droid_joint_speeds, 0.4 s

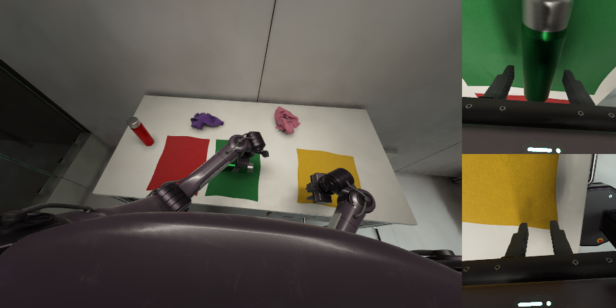R joints -9 -10 36 107 -67 -89 -60, 351 -323 943, 9 0 -100, -100 0 -9, 32. L joints 24 -5 -40 65 -26 -100 -28, 470 16 940, 1 34 -94, -100 2 0, 72. Torso joints 946. Base. Head 5 60. Camera 121 4 1640, 50 4 -87, 9 -100 0

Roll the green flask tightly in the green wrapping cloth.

[0.00, 0.00, 0.00, 0.00, 0.00, 0.00, 0.00, 0.71, -0.04, -0.02, 0.08, 0.17, -0.03, -0.17, -0.03, 0.35, 0.000, 0.000, 0.000, 0.000, 0.00, 0.00]
